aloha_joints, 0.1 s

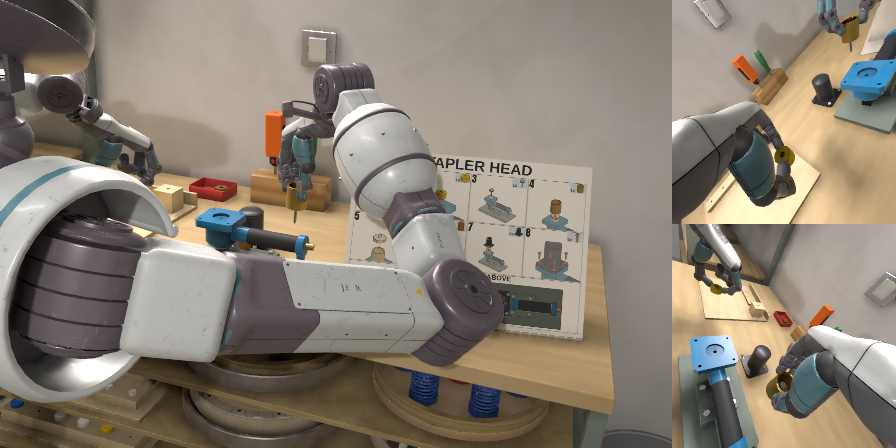R joints 104 35 -47 103 75 -83 5, 766 -43 165, 1 5 -100, 60 80 4, 32, tips 22 30 153, 34 81 155, 9 83 155. L joints 103 73 -55 126 71 -73 35, 661 295 111, -1 0 -100, -96 29 1, 12, tips 24 -35 133, 26 -79 135, 9 -56 79. Torso joints 288. Base. Camera -325 -712 594, 82 44 -37, 49 -87 6
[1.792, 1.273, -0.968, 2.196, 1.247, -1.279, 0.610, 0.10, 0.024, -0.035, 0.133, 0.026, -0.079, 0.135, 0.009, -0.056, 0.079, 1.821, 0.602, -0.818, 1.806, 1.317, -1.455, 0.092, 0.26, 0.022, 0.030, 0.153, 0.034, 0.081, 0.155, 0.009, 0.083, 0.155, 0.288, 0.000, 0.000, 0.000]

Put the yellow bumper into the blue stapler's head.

[1.819, 1.157, -0.965, 2.215, 1.211, -1.361, 0.674, 0.00, 0.025, -0.044, 0.130, 0.028, -0.069, 0.132, 0.009, -0.056, 0.078, 1.820, 0.603, -0.817, 1.806, 1.317, -1.454, 0.091, 0.14, 0.024, 0.050, 0.148, 0.032, 0.070, 0.152, 0.009, 0.075, 0.152, 0.288, 0.000, 0.000, 0.000]
